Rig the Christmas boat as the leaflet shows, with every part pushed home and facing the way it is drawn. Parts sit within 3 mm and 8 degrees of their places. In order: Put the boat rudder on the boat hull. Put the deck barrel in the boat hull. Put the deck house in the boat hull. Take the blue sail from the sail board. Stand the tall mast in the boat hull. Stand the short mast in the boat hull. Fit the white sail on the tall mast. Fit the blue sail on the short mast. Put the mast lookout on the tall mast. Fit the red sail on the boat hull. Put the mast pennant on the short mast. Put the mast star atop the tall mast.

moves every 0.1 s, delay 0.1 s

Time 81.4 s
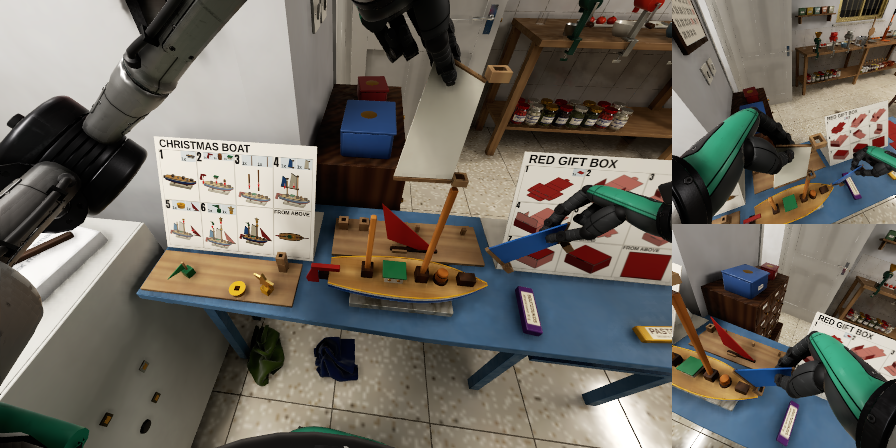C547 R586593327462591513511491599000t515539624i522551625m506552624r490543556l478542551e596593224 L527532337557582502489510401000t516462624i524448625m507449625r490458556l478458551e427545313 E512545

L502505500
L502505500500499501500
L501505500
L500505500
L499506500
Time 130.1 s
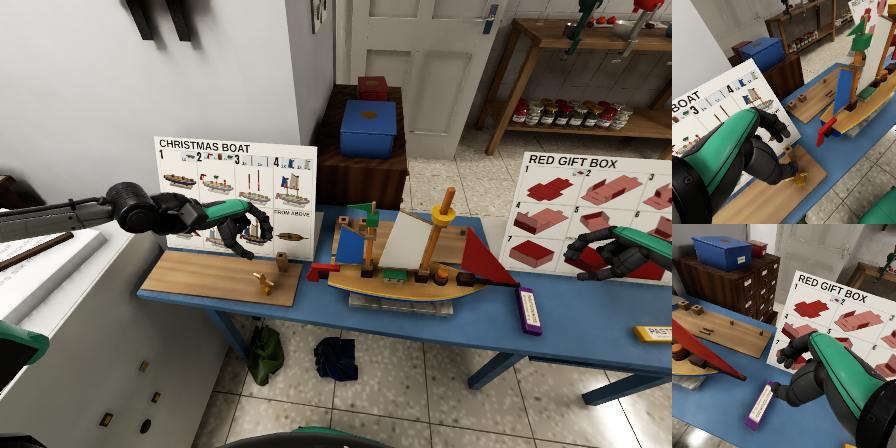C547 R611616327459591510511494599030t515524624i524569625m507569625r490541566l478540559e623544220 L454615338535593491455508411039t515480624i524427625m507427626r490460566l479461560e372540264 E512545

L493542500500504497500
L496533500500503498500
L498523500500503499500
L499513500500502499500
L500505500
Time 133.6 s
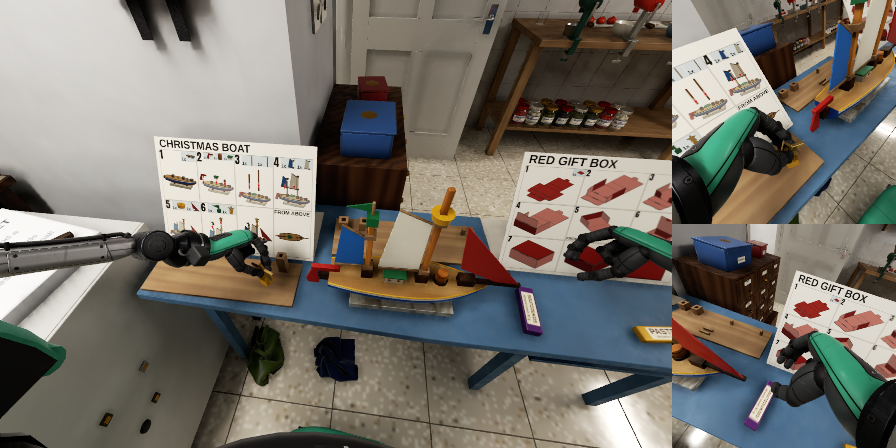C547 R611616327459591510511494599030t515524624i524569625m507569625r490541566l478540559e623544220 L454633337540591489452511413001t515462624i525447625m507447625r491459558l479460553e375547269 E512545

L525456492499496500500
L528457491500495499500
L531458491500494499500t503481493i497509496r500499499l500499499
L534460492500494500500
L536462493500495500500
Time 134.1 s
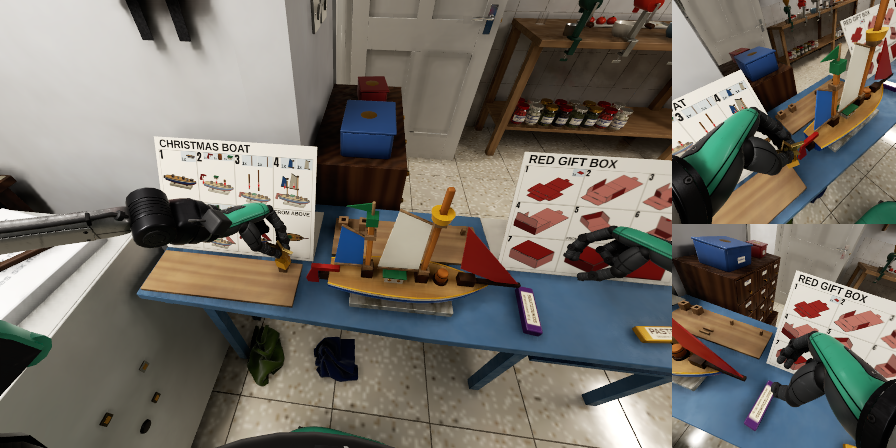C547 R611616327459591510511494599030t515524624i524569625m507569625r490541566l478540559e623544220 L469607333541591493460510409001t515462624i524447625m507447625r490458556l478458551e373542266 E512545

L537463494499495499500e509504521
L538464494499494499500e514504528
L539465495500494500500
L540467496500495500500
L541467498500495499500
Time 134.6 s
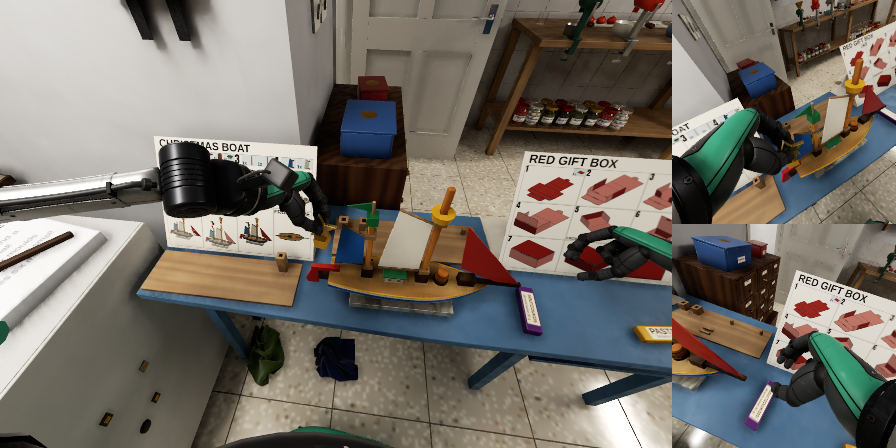C547 R611616327459591510511494599030t515524624i524569625m507569625r490541566l478540559e623544220 L490587330542591497470510405001t515462624i524447625m507447625r490458556l478458551e379544279 E512545

L542468499500494499500
L543469500500494500500
L544471501500495500500
L544472503500495500500e551492535
L545473504500495500500e552488530
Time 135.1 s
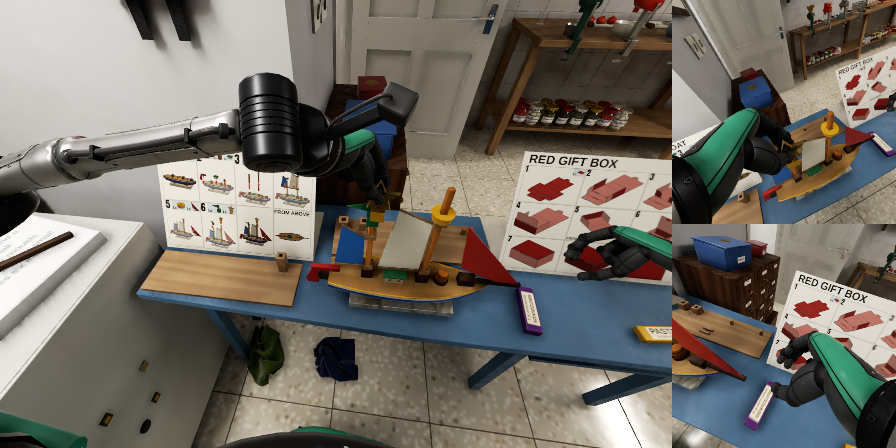C547 R611616327459591510511494599030t515524624i524569625m507569625r490541566l478540559e623544220 L513571330542591501480510402001t515462624i524447625m507447625r490458556l478458551e400547301 E512545

L545474506500496500500e553487524
L542478507500496500500
L537482508501497500500
L529489507501498499500
L521496506500498499500
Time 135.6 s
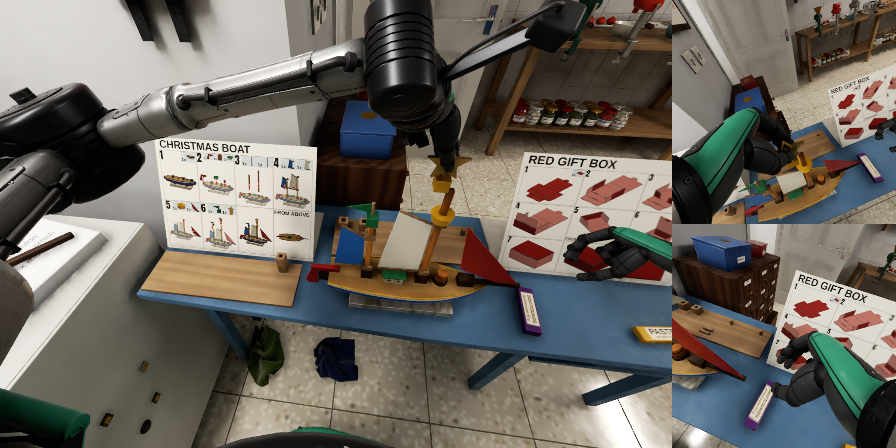C547 R611616327459591510511494599030t515524624i524569625m507569625r490541566l478540559e623544220 L536559334542591504487510401001t515462624i524447625m507447625r490458556l478458551e427541314 E512545

L511499504
L505499502
hold
hold
hold
hold
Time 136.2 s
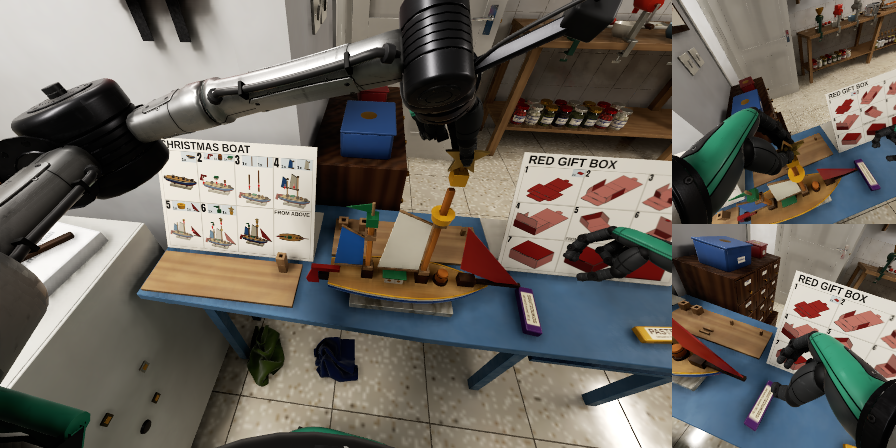C547 R611616327459591510511494599030t515524624i524569625m507569625r490541566l478540559e623544221 L540559335542591504489510401001t515462624i524447625m507447625r490458556l478458551e434541315 E512545

hold
L499501500
L499503500499500501500
L499505500499500502500
L499505501
L499505501499500501500
L499505500
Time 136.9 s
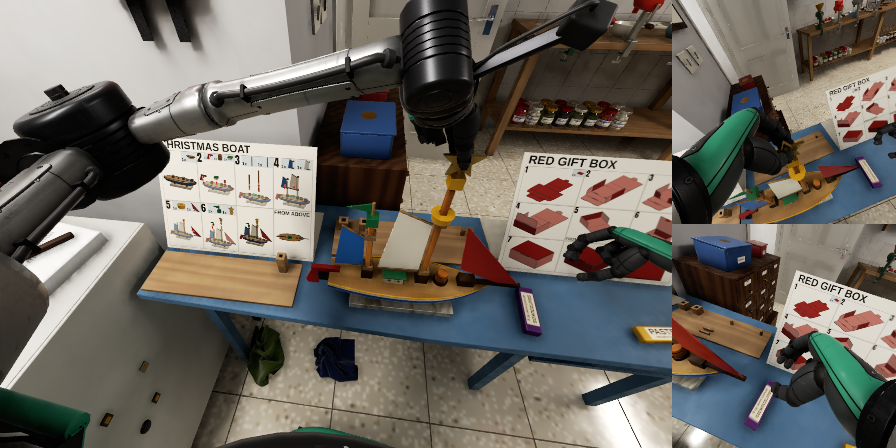C547 R611616327459591510511494599030t515524624i524569625m507569625r490541566l478540559e623544220 L540561336541591504488509401001t515462624i524447625m507447625r490458556l478458551e434541315 E512545

L500504500
L500504500
L500505500
L500505500
L500505500
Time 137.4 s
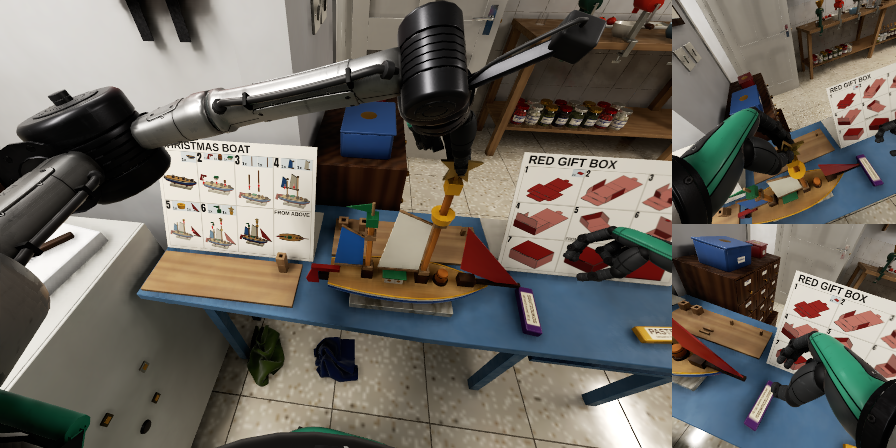C547 R611616327459591510511494599030t515524624i524569625m507569625r490541566l478540559e623544221 L540563336540592503488508401001t515462624i524447625m507447625r490458556l478458551e434543314 E512545

L500505500
L500504500e498500500
L500504499e498499500
L500504499e499500500
L499505500
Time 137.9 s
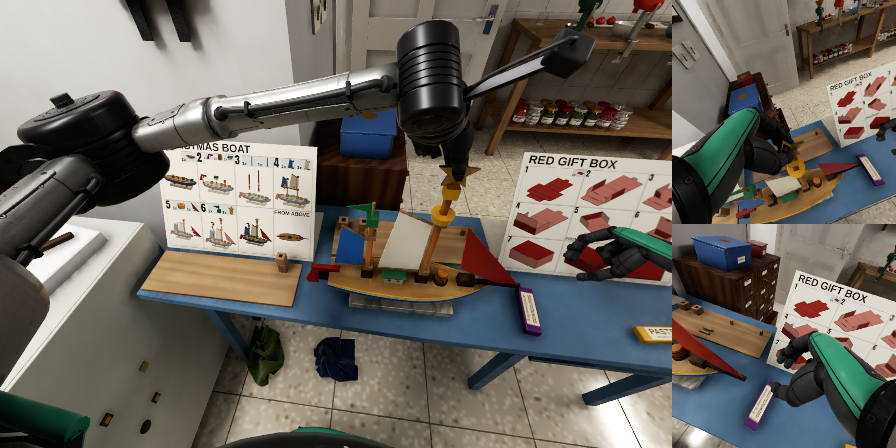C547 R611616327459591510511494599030t515524624i524569625m507569625r490541566l478540559e623544220 L540566336540592503488508401001t515462624i524447625m507447625r490458556l478458551e434543314 E512545

hold
L500500500500500500500
hold
hold
hold
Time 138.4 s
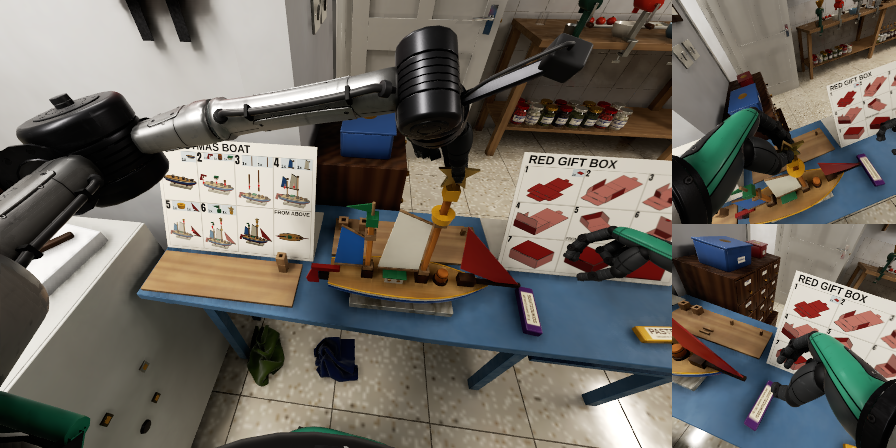C547 R611616327459591510511494599030t515524624i524569625m507569625r490541566l478540559e623544220 L540566336541591503489508401001t515462624i524446625m507447625r490458556l478458551e433543314 E512545

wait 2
Lt502482493r500499500
L500501500t501491497i499504498m499505498
Lt500501500i500499500m500499500r500501500
L500502500r500501500
Lt500501500i500499500m500498500
Lt500502500i500498500m500498500
Lt500503500i500497500m500497500
Lt500509500i500490500m500490500r500502502l500500502
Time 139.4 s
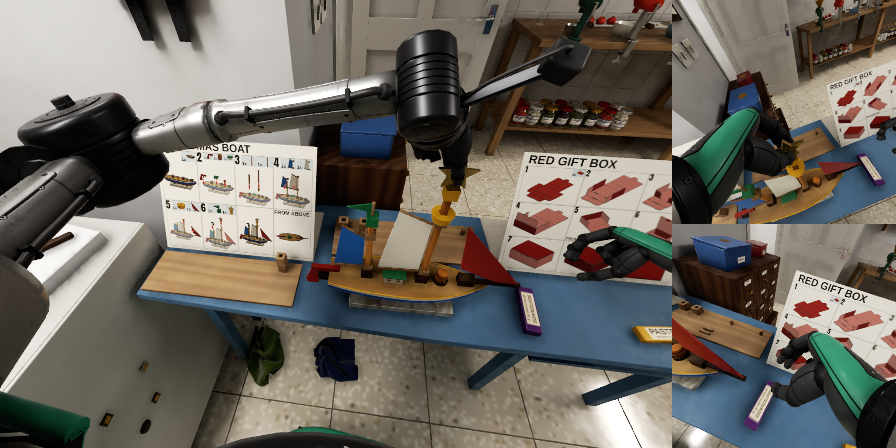C547 R611616327459591510511494599030t515524624i524569625m507569625r490541566l478540559e623544220 L540567336540591503489508401006t515465624i524444625m506444625r490458556l478458551e433544314 E512545

L500497500t500513500i500486500m500485500r500501506l501502505
L500489500t500510500i500488500r500501505l500501503
L499480500m500493500l501502505
L497471499r500500502
L493465497r500500502
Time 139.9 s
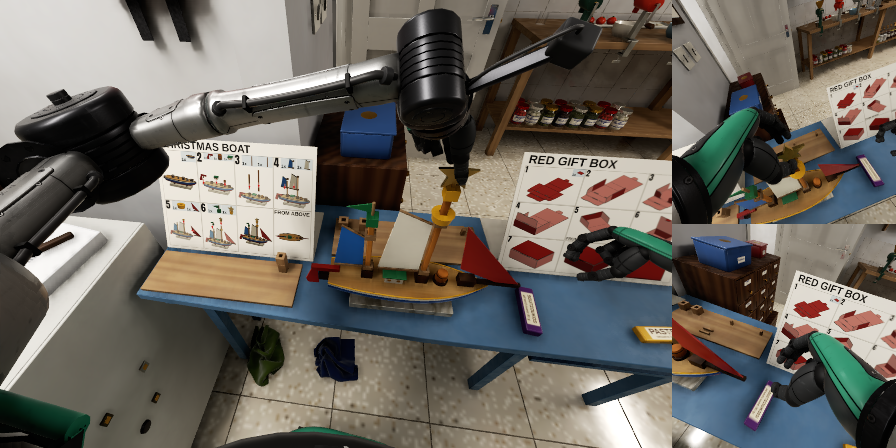C547 R611616327459591510511494599030t515524624i524569625m507569625r490541566l478540559e623544220 L540563336540591503489508401034t515478624i524429625m506429625r490460561l478460556e434542314 E512545

L479469493r500500502l500500502e484484498
L464477489r500500502e470489495
L458487487r500500502
L459497488r500500502
L469503491
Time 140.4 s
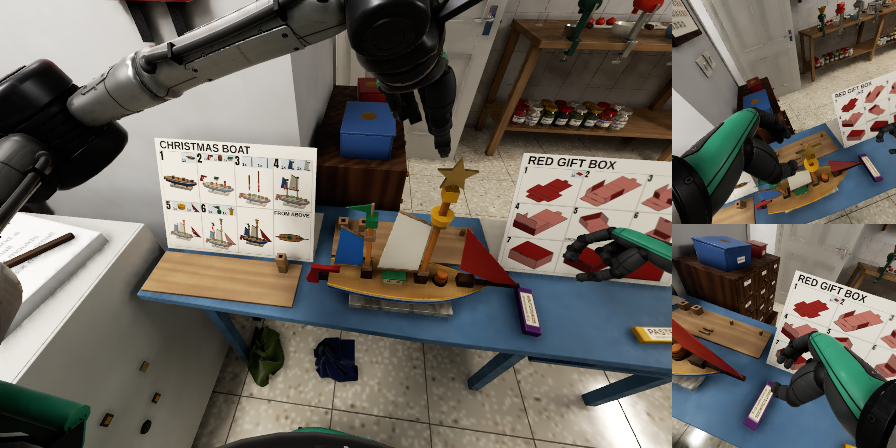C547 R611617327459591510511494599030t515524624i524569625m507569625r490541566l478540559e623544221 L527549332541591503489509401036t515478624i524429625m506428625r490460565l479461559e423537313 E512545

L481508494
L491506497
L496503499
L498501499
hold
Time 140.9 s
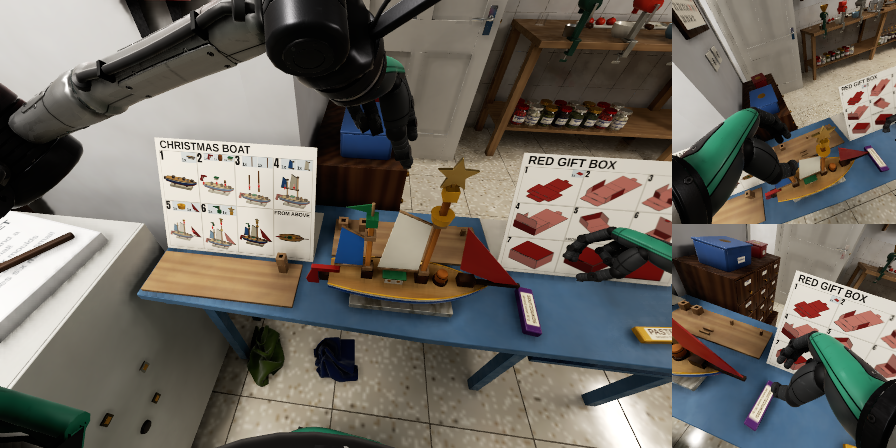C547 R611617327459591510511494599030t515524624i524569625m507569625r490541566l478540559e623544221 L517551329541591503489508401036t515478624i524429625m506428625r490460566l479461559e413539309 E512545

hold
L500500500
hold
hold
L500500500
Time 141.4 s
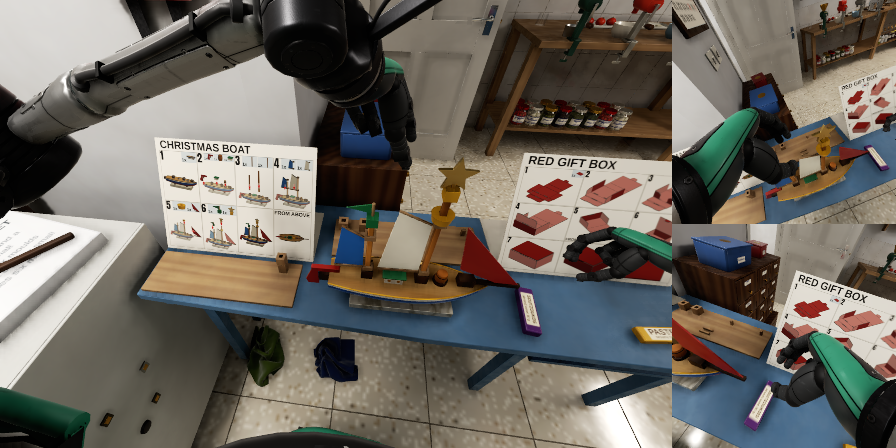C547 R611617327459591510511494599030t515524624i524569625m507569625r490541566l478540559e623544221 L516552328540591503489508401036t515478624i524429625m506428625r490460566l479461559e413539309 E512545

hold
hold
hold
hold
hold
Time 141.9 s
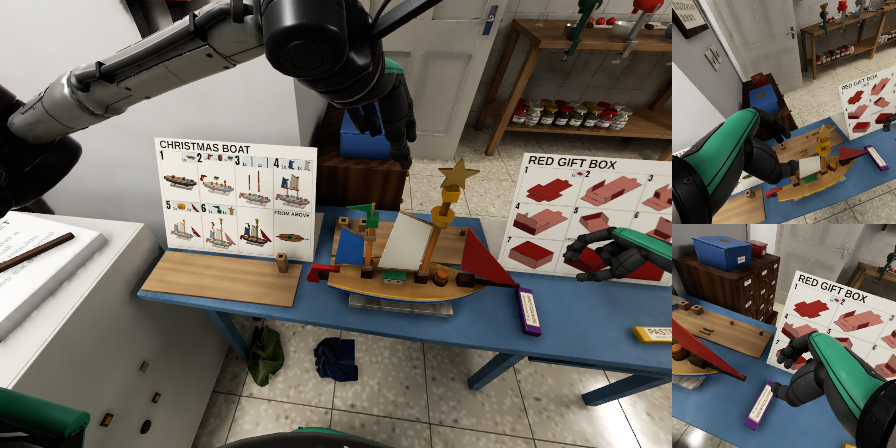C547 R611617327459591510511494599030t515524624i524569625m507569625r490541566l478540559e623544221 L516552328540591503489508401036t515478624i524429625m506428625r490460566l479461559e413539309 E512545

done
